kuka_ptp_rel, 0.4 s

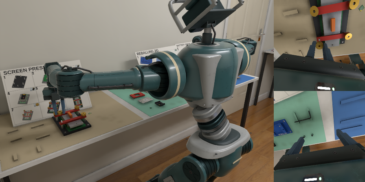R joints 94 77 -90 102 -88 94 -155, 417 -418 139, -1 1 -100, 0 -100 -1, 110. L joints 104 77 -109 84 -86 85 165, 436 512 104, -1 0 -100, -38 -93 0, 24. Torso joints 346. Base. Camera -516 714 564, 77 -52 -37, -57 -82 -2

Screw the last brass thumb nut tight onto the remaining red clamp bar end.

L: PTP_REL {A1 -1.13, A2 0.02, A3 0.86, A4 -0.04, A5 -0.22, A6 -0.27, A7 0.00}
L: GRIP(0.3)
